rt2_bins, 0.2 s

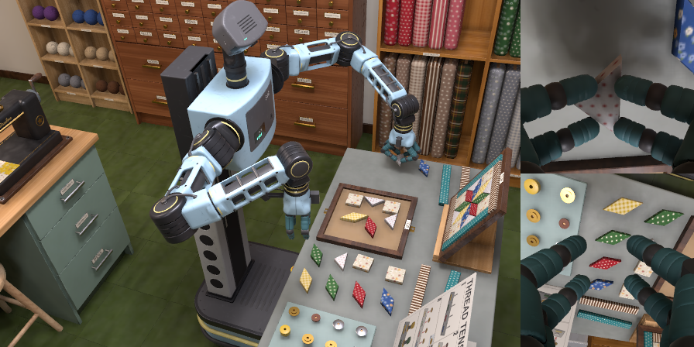R 350 -336 263, 0 0 -100, -27 96 0, 30, tips 19 -23 131, 19 23 131, -19 23 131, -19 -23 131. L 500 267 42, 1 0 -100, 99 -11 1, 10, tips 19 12 108, 19 -14 109, -19 -14 109, -19 13 109. Base. Camera 704 -1212 1250, -35 68 -64, 92 38 -10

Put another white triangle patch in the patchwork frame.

0 128 128 128 128 128 128 186 128 128 128 128 128 128 128 128 128 128 128 128 124 93 130 128 128 92 255 128 128 128 128 129 128 128 129 128 128 127 128 128 128 128
